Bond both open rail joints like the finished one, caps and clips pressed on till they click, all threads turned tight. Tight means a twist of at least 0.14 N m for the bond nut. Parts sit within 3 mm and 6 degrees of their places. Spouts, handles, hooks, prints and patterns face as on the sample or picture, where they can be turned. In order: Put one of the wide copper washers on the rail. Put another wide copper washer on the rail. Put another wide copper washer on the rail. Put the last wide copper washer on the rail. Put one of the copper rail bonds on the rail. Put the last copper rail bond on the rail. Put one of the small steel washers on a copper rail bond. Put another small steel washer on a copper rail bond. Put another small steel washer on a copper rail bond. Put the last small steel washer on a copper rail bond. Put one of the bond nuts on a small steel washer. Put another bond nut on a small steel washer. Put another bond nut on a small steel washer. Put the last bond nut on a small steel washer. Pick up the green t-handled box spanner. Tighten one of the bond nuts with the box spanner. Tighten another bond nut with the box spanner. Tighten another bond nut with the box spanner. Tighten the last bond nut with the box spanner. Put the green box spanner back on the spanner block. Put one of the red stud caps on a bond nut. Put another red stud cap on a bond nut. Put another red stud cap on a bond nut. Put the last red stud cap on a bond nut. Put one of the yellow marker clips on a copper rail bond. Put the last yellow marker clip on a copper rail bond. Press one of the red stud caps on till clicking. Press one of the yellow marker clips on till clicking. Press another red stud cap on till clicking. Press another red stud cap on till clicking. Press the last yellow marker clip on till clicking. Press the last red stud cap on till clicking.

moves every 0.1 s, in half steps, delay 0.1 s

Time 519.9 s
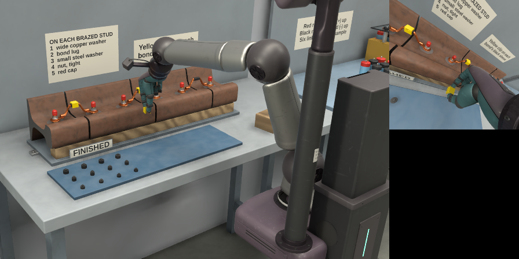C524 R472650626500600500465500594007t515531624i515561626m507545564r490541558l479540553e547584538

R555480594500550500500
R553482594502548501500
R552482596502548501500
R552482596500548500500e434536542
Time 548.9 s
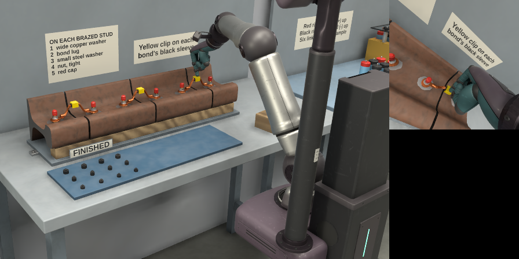C524 R511646698498600503440496580000t521544581i517548625m506544574r490540566l478539560e548589590

hold
R505544497
R504528499i499501500e485512508
R501514502
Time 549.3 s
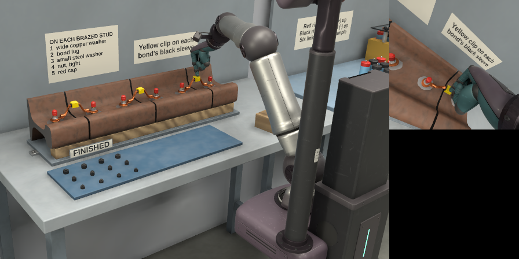C524 R512646698498600503440496580000t521544581i517548625m506544574r490540566l478539560e548589590

R499500502
R501490502i499502501
R502484501i499503501
R502482499
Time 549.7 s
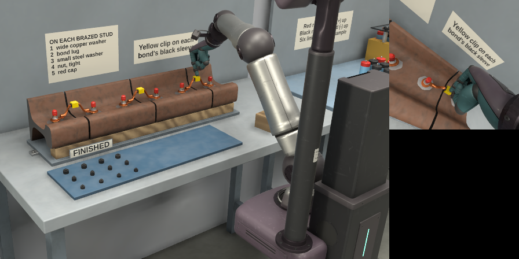C524 R511645698500600500439500579000t521544581i517549625m506544574r490540566l478539560e546591591

R502486499i500498499
hold
hold
hold
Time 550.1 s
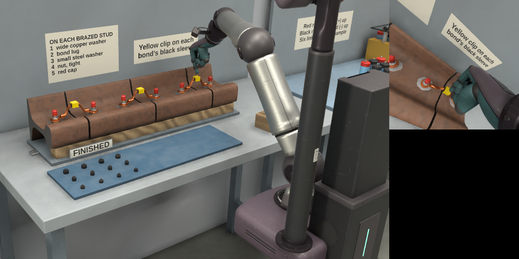C524 R511643698500600500439500579000t521544581i517548624m506544574r490540566l478539560e547590591

R509490505500510500500
R518482511500520500500
R528482520500532500500
R536490527500538500500
R541500532500542500500
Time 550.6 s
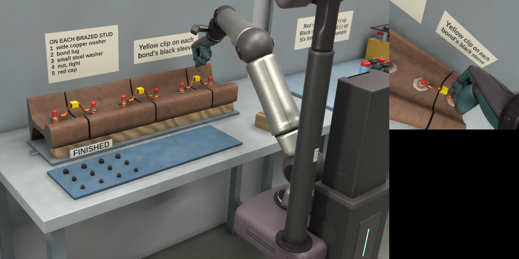C524 R513641700500600500447500585000t521544581i517548624m506544574r490540566l478539560e546591591

R543508533502544501500
R543514533502544501500
R539518530502544501500
R531528523500536500500
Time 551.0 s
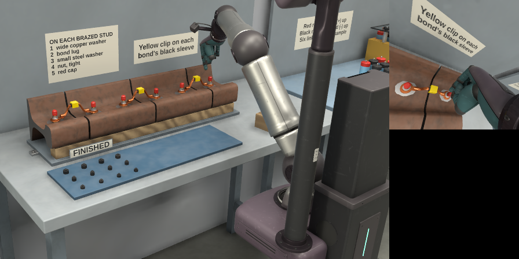C524 R520642705500600500469500595000t521544581i517548624m506544574r490540566l478539560e542593592

R519530514500526500500
R511526505
hold
hold
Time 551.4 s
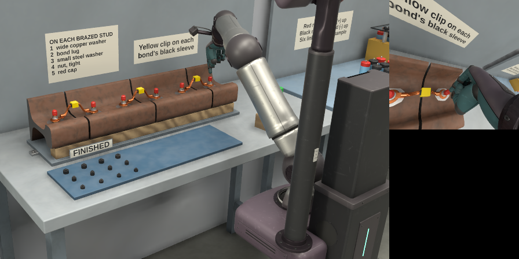C524 R524647708500600500486500599000t521544581i517548624m506544574r490540566l478539560e539596593

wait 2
R502500501
R500502500500502500500
R500506500
R500510500
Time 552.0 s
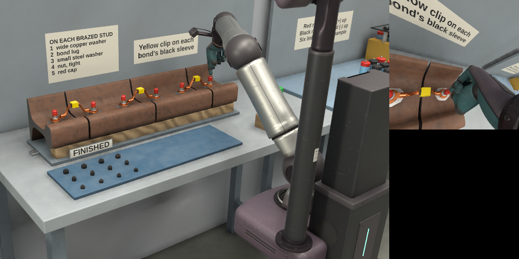C524 R524648709500600500487500599000t521544581i517548624m506544574r490540566l478539560e539596593

R502516499
R503518497e490506497
R504522493i499504502
R503530490i499504502
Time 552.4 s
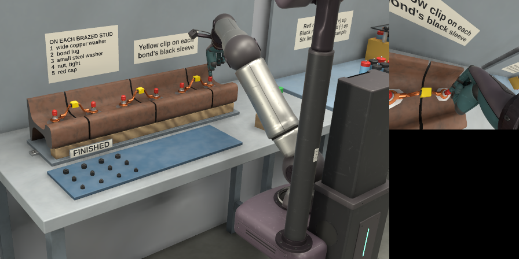C524 R524649709500600501488499599000t521544581i517547624m506544574r490540566l478539560e538596593

R503538490
R503544490i500499500
R503550490i501497499
R503554488
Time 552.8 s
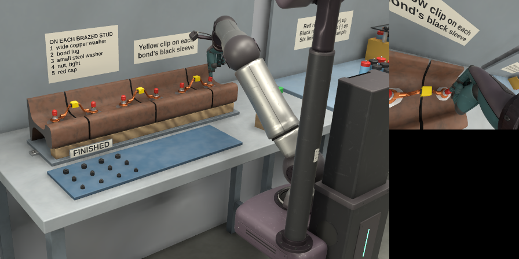C524 R524650708499600503488497599000t521544581i517550625m506544574r490540566l478539560e537596592

Ri501497499
R501552488i500496499
R498540491
R498524493
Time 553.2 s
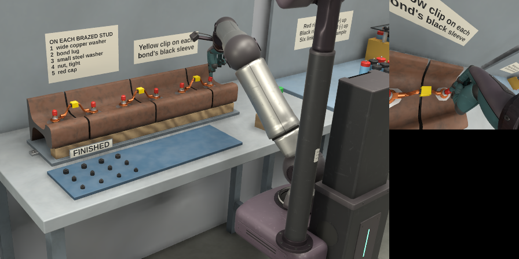C524 R524650709499600504488496599000t521544581i517549625m506544574r490540566l478539560e538596592

R499510498
R498496499
R498486499
R499480498
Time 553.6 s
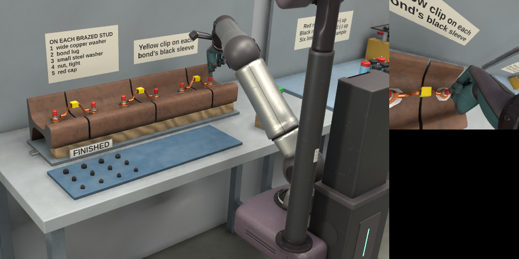C524 R524650709500600501488499599000t521544581i517547624m506544574r490540566l478539560e538597593

hold
R502486499i500501500
hold
hold
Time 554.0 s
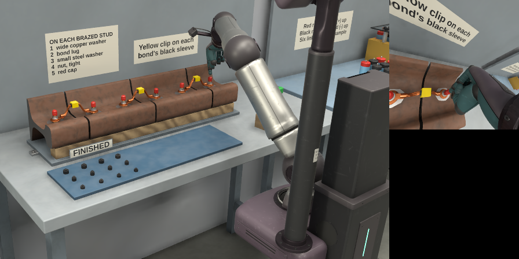C524 R524647708500600500488500599000t521544581i518545624m506544574r490540566l478539560e538596593

hold
Ri499504502
R502502499
Ri500502501
hold
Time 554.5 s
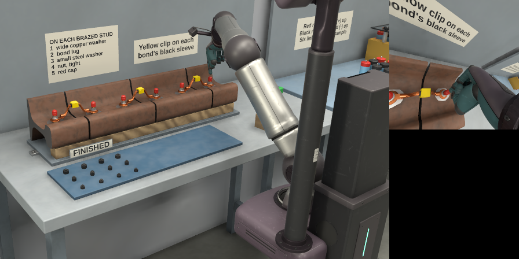C524 R524647709500600500488500599000t521544581i517547624m506544574r490540566l478539560e538596593

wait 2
R501500498
R501502498500498500500
R501508498
R501512498
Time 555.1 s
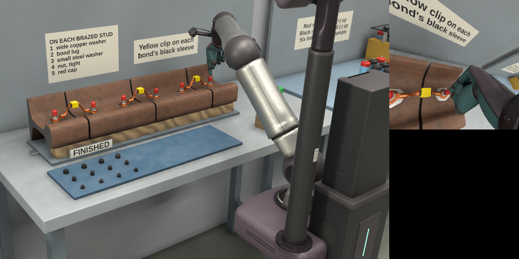C524 R524648709500600500487500599000t521544581i518547624m506544574r490540566l478539560e538596593

R503516497
R504518495
R504522493
R504530493i499501500
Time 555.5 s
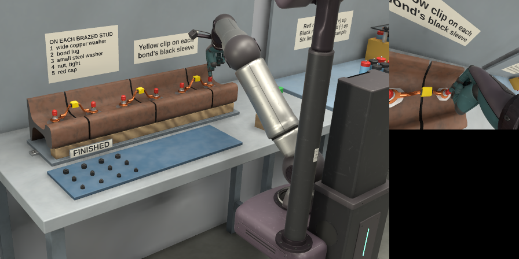C524 R524649708500600501487499599000t521544581i518548625m506544574r490540566l478539560e538596593

R505538491i499500500
R505546491
R507552490
R507558490
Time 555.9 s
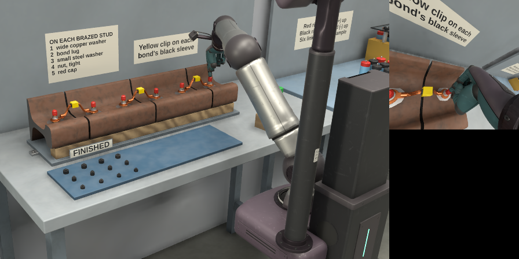C524 R524650708499600503487497599000t521544581i517549625m506544574r490540566l478539560e538595592

hold
hold
hold
R507562490
R507566490
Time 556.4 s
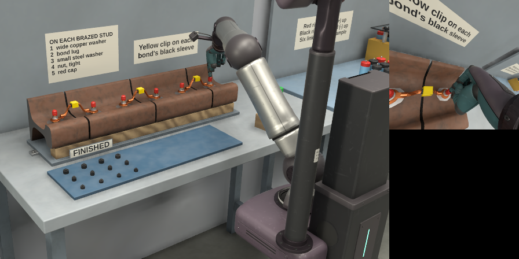C524 R524650708499600504487495599000t521544581i517549625m506544574r490540566l478539560e538595592

R508570488
R501502504500500500500
hold
R501504504i500497499
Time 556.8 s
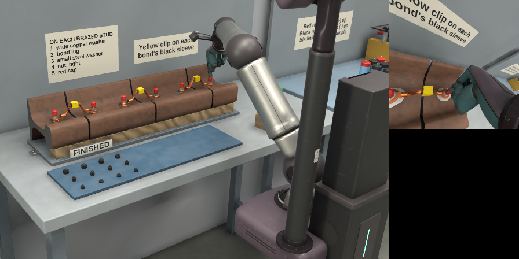C524 R524650708498600505486495599000t521544581i517549625m506544574r490540566l478539560e538595591

hold
hold
R503494497494500498500
R505486497488502497500i500501500
R505486497
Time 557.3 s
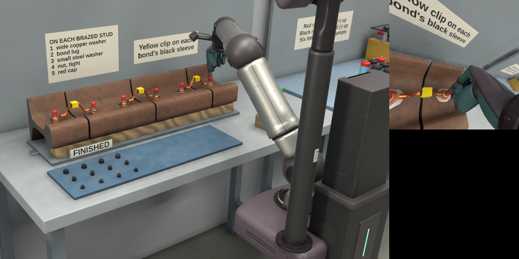C524 R524650709499600505486495599000t521544581i517547624m506544574r490540566l478539560e539595591

hold
R502494499498500499500
R502498499
hold
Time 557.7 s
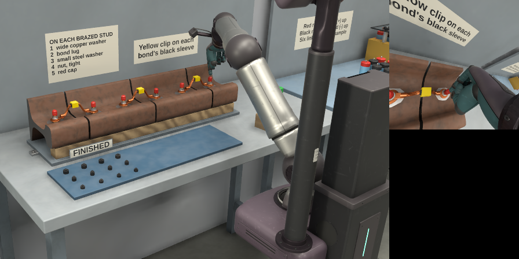C524 R524648708500600500487500599000t521544581i517547624m506544574r490540566l478539560e539596593

hold
R502482499
R502462499
R506432493
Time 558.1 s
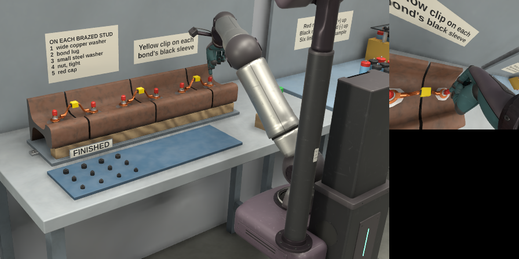C524 R524647708500600500487500599000t521544581i517547624m506544574r490540566l478539560e539596593

R513416485
R528412466
R544422446
R556438426e533454433
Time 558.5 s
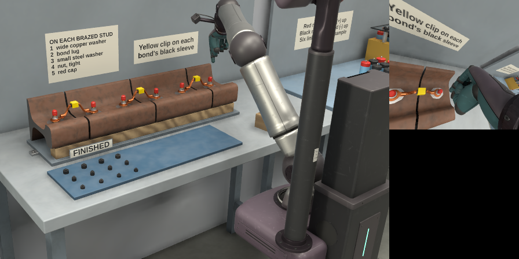C524 R526634705500600500487500599000t521544581i517547624m506544574r490540566l478539560e542593592

R563450418e539450422
R566456415e546452417
R568458413
R567460415
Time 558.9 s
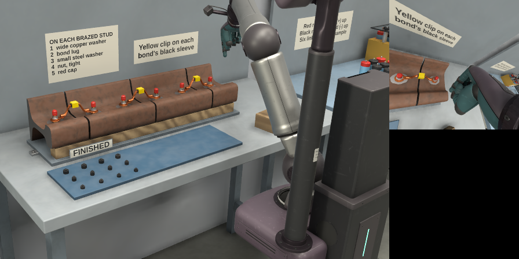C524 R536625692500600500487500599000t521544581i517547624m506544574r490540566l478539560e548585579

R564462418
R554470434
R541478449
R525488470
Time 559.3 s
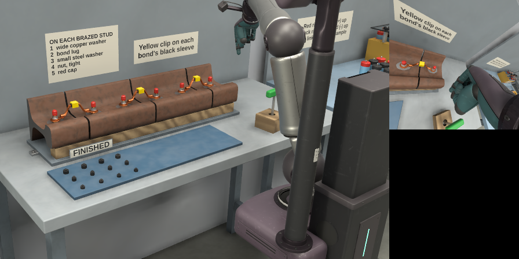C524 R546619679500600501487499599000t521544581i517547624m506544574r490540566l478539560e560578566

hold
hold
hold
hold
Rt500501502i499504502m500500501
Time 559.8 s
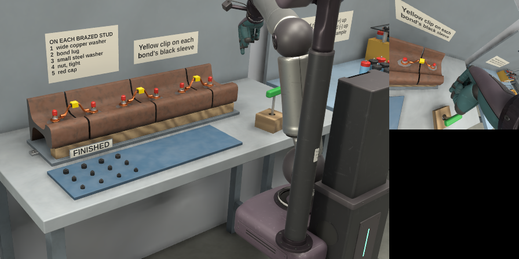C524 R548618677500600500487500599000t521544581i517547624m506544574r490540566l478539560e565577562

Rt499499517i499518505m499501512r500499505l500499501
Rt497482537i500537504m498510531r499501524l501497514
Rt495453540i502545500m498538546r498527550l499510538
Rt496449525i504540496m498559537r498555549l495544546
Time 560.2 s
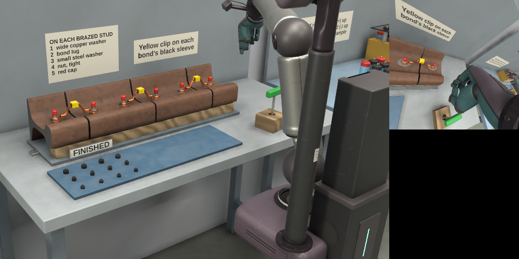C524 R548618677500600500487500599009t519536609i517572629m505548598r490538583l479536569e565577562

Ri504526495m500544518r498564527l493563528
Rt499483498m501525502r500536507l496553503
Rm500511499r500517498l500522495
Rr500507499l500509496
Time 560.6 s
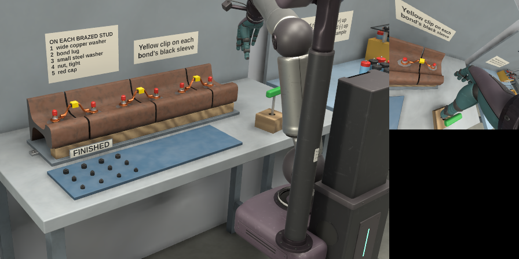C524 R548618677500600500487500599096t516490624i521603625m504601625r488600623l472598605e565577562

Rm500504500l500504498
Rt500499500r500503499l499504498
hold
hold
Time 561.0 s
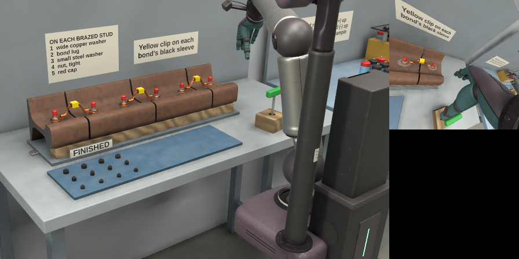C524 R548618677500600500487500599096t515488623i521604625m504606625r488607622l472603603e565577562

hold
hold
hold
hold
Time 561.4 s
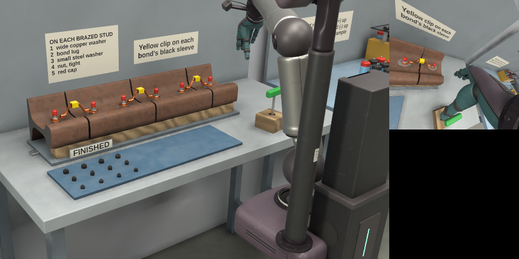C524 R548618677500600500487500599096t515488623i521604625m504606625r488607621l472604602e565577562

hold
hold
hold
hold
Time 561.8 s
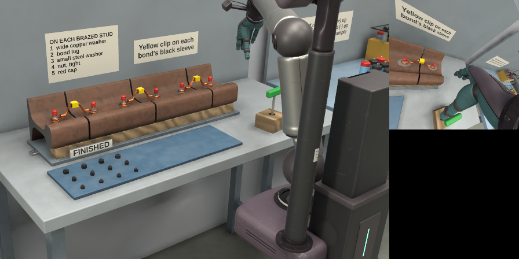C524 R548618677500600500487500599096t515488623i521604625m504606625r488607621l472604602e565577562

done
